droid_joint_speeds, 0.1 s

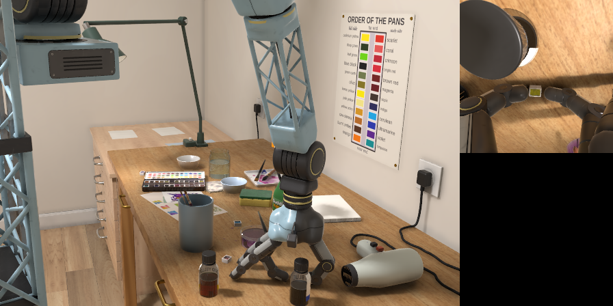R joints 72 73 24 105 97 -22 67, 417 -452 4, 1 0 -100, -65 76 -1, 24, tips 0 -25 157, 30 124 157, 0 22 160, -30 124 157. Torso joints 698. Base. Camera -241 -1180 566, 53 80 -27, 83 -55 1

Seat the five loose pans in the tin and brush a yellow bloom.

[0.04, -0.03, 0.07, 0.02, 0.14, -0.09, -0.15, 0.84, 0.000, 0.000, 0.000, 0.000, 0.000, 0.000, 0.000, 0.000, 0.000, 0.000, 0.000, 0.000, -0.001, 0.000, 0.000, 0.00]
